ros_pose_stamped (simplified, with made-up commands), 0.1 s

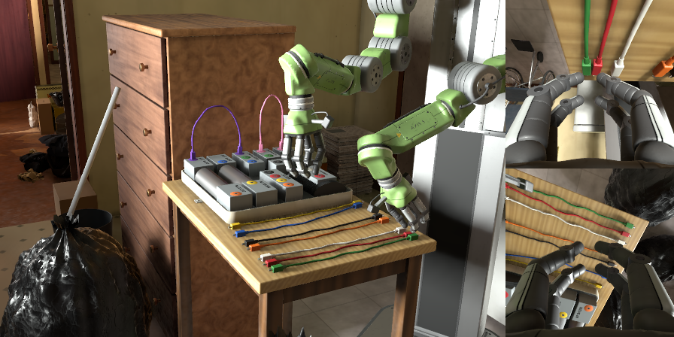R 546 -206 210, 2 12 -99, 99 -17 0, 14, tips 18 -15 147, 18 15 146, -18 15 147, -18 -15 147. L 327 0 50, -48 29 -83, -51 -86 0, 16, tips 18 16 147, 18 -16 147, -18 -16 147, -18 16 147. Base. Camera 1674 410 636, -78 -54 -31, -56 83 0
right_pose: {position: {x: 0.5459, y: -0.2059, z: 0.2104}, orientation: {x: -0.763, y: -0.644, z: -0.047, w: 0.039}}
right_gripper: {position: 0.0138}
right_thumb: {thumb_x: 0.0185, thumb_y: -0.0152, thumb_z: 0.1468}
right_index: {index_x: 0.0184, index_y: 0.0145, index_z: 0.1464}
right_middle: {middle_x: -0.0184, middle_y: 0.0151, middle_z: 0.1470}
right_ring: {ring_x: -0.0184, ring_y: -0.0147, ring_z: 0.1468}
left_pose: {position: {x: 0.3275, y: 0.0004, z: 0.0498}, orientation: {x: -0.922, y: 0.254, z: 0.281, w: 0.079}}
left_gripper: {position: 0.0160}
left_thumb: {thumb_x: 0.0185, thumb_y: 0.0162, thumb_z: 0.1471}
left_index: {index_x: 0.0184, index_y: -0.0158, index_z: 0.1467}
left_middle: {middle_x: -0.0184, middle_y: -0.0159, middle_z: 0.1467}
left_ring: {ring_x: -0.0184, ring_y: 0.0156, ring_z: 0.1466}
base: {forward: 0.0000, left: 0.0000, turn_left: 0.000}

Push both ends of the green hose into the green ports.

right_pose: {position: {x: 0.5461, y: -0.2061, z: 0.2102}, orientation: {x: -0.763, y: -0.644, z: -0.047, w: 0.040}}
right_thumb: {thumb_x: 0.0185, thumb_y: -0.0153, thumb_z: 0.1468}
right_index: {index_x: 0.0184, index_y: 0.0151, index_z: 0.1468}
right_middle: {middle_x: -0.0184, middle_y: 0.0151, middle_z: 0.1472}
right_ring: {ring_x: -0.0184, ring_y: -0.0148, ring_z: 0.1470}
left_pose: {position: {x: 0.3325, y: -0.0141, z: 0.0483}, orientation: {x: -0.919, y: 0.254, z: 0.290, w: 0.080}}
left_gripper: {position: 0.0156}
left_thumb: {thumb_x: 0.0186, thumb_y: 0.0155, thumb_z: 0.1463}
left_index: {index_x: 0.0184, index_y: -0.0160, index_z: 0.1465}
left_middle: {middle_x: -0.0184, middle_y: -0.0162, middle_z: 0.1470}
left_ring: {ring_x: -0.0184, ring_y: 0.0163, ring_z: 0.1463}
